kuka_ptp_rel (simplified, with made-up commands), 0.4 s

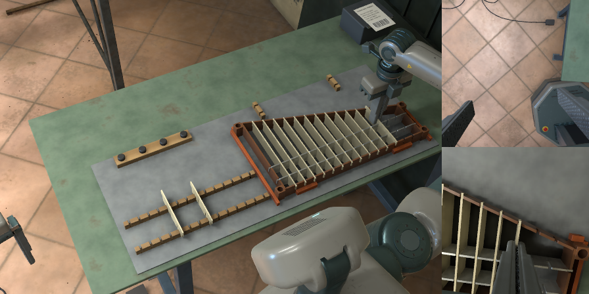R joints 113 92 -112 100 -90 91 20, 429 -654 45, 0 0 -100, -21 -98 0, 2. L joints 129 60 -110 112 -67 97 -131, 505 363 239, 0 0 -100, 0 -100 0, 128. Torso joints 630. Base. Camera -139 324 1257, 49 -38 -79, -61 -79 0

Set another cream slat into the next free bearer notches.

R: PTP_REL {A1 -0.58, A2 0.00, A3 -0.23, A4 0.01, A5 -0.12, A6 -0.79, A7 0.02}
R: GRIP(0.0)
